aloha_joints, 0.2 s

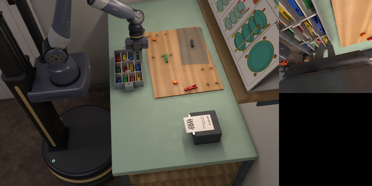R joints -11 32 98 -26 60 121, 449 -12 930, -4 -40 -92, 100 -8 -1, 15. Torso joints 494. Base. Camera 458 -1029 1922, -1 63 -77, 99 -8 -8
[-0.192, 0.556, 1.715, -0.462, 1.043, 2.107, 0.14, 0.494, 0.000, 0.000, 0.000]

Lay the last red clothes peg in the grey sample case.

[-0.116, 0.558, 1.604, -0.386, 1.136, 2.085, 0.16, 0.494, 0.000, 0.000, 0.000]
